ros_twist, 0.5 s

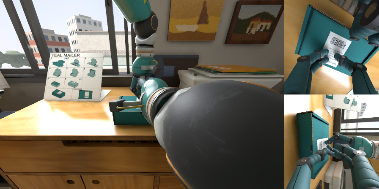R 466 -6 110, 94 19 -29, 28 7 96, 13, tips 0 -15 145, 12 15 147, -12 15 147. L 547 -9 72, 2 0 -100, -42 91 -1, 13, tips 0 15 145, 12 -15 146, -12 -14 146. Base. Head 0 23. Camera 198 0 229, 92 0 -39, 0 -100 0

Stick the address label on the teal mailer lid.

right_twist: {linear: {x: -0.072, y: -0.032, z: -0.118}, angular: {x: -0.17, y: 0.53, z: 0.40}}
right_gripper: {position: 0.013}
right_thumb: {thumb_x: 0.000, thumb_y: 0.000, thumb_z: 0.000}
right_index: {index_x: 0.000, index_y: 0.000, index_z: 0.000}
right_middle: {middle_x: 0.000, middle_y: 0.000, middle_z: 0.000}
left_twist: {linear: {x: 0.034, y: 0.004, z: 0.031}, angular: {x: 0.00, y: 0.00, z: 0.00}}
left_gripper: {position: 0.017}
left_thumb: {thumb_x: 0.000, thumb_y: 0.002, thumb_z: 0.000}
left_index: {index_x: 0.000, index_y: 0.003, index_z: 0.000}
left_middle: {middle_x: 0.000, middle_y: 0.006, middle_z: -0.001}
cmd_vel: {linear: {x: 0.000, y: 0.000}, angular: {z: 0.000}}
head: {pan: 0.00, tilt: 0.00}
